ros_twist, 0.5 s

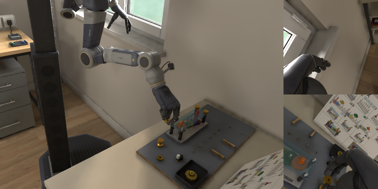R 266 -539 119, -1 0 -100, 33 -94 0, 14, tips 15 33 124, 24 61 126, 6 62 125, -10 41 57, -22 41 52. L 315 178 253, -16 6 -98, -92 34 17, 96, tips 15 12 123, 21 -106 124, 4 -106 125, -13 -107 122, -28 -104 102. Base. Camera -163 -1142 671, 39 76 -53, 91 -41 8

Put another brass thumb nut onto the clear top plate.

right_twist: {linear: {x: 0.070, y: 0.025, z: -0.028}, angular: {x: 0.01, y: -0.01, z: -0.01}}
right_gripper: {position: 0.000}
right_thumb: {thumb_x: 0.000, thumb_y: 0.000, thumb_z: 0.000}
right_index: {index_x: 0.000, index_y: 0.000, index_z: 0.000}
right_middle: {middle_x: 0.000, middle_y: 0.000, middle_z: 0.000}
right_ring: {ring_x: 0.001, ring_y: 0.004, ring_z: -0.001}
right_little: {little_x: -0.001, little_y: 0.002, little_z: -0.002}
left_twist: {linear: {x: 0.000, y: 0.000, z: 0.000}, angular: {x: 0.00, y: 0.00, z: 0.00}}
left_gripper: {position: 0.096}
left_thumb: {thumb_x: 0.000, thumb_y: 0.000, thumb_z: 0.000}
left_index: {index_x: 0.000, index_y: 0.000, index_z: 0.000}
left_middle: {middle_x: 0.000, middle_y: 0.000, middle_z: 0.000}
left_ring: {ring_x: 0.000, ring_y: 0.000, ring_z: 0.000}
left_little: {little_x: 0.000, little_y: 0.000, little_z: 0.000}
cmd_vel: {linear: {x: 0.000, y: 0.000}, angular: {z: 0.000}}
